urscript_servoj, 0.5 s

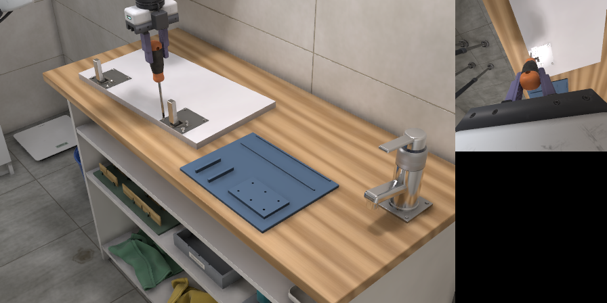R joints -72 102 83 83 79 97 61, 738 278 200, 1 0 -100, 96 28 0, 31. Torso joints 609. Camera 481 -944 778, 27 78 -57, 94 -35 -4
servoj([-1.2570, 1.7809, 1.4560, 1.4520, 1.3712, 1.7006, 1.0666])
rq_move(183)
set_torso([0.609])

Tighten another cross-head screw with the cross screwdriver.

servoj([-1.2503, 1.8307, 1.5158, 1.4284, 1.3184, 1.6543, -0.0731])
rq_move(205)
